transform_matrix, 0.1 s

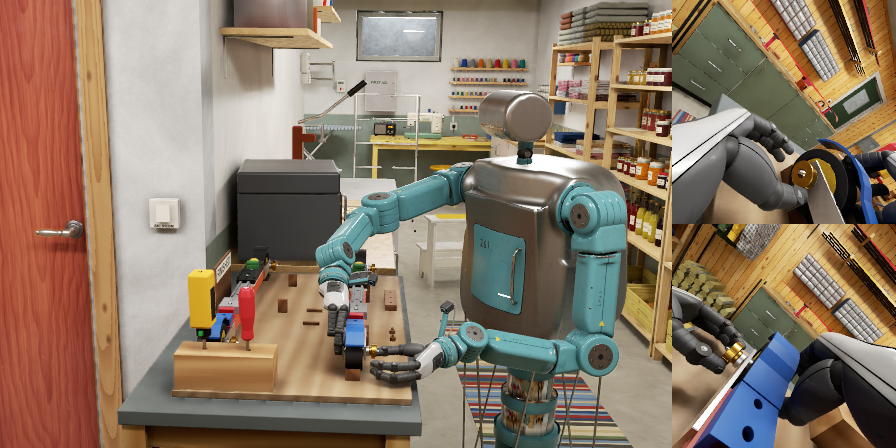R 637 138 951, 16 30 -94, 45 82 34, 7, tips 16 32 124, 16 62 125, 7 45 62. L 574 192 931, 88 -48 0, -47 -87 17, 41, tips 13 -16 125, 24 -72 125, 7 -73 125. Base. Camera 1228 1351 1495, -42 -88 -21, -90 43 1
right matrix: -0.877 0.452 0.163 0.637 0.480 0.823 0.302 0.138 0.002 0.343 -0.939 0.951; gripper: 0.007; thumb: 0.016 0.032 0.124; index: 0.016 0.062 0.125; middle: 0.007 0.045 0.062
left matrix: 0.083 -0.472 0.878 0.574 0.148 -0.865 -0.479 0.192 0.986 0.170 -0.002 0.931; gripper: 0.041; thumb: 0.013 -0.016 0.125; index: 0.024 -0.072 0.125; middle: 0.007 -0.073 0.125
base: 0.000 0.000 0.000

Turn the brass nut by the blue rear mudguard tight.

right matrix: -0.878 0.451 0.162 0.635 0.479 0.824 0.302 0.139 0.003 0.342 -0.940 0.951; gripper: 0.000; thumb: 0.019 0.051 0.117; index: 0.019 0.043 0.118
left matrix: 0.082 -0.471 0.878 0.580 0.148 -0.866 -0.479 0.203 0.986 0.169 -0.001 0.928; gripper: 0.028; thumb: 0.013 -0.020 0.125; index: 0.024 -0.071 0.125
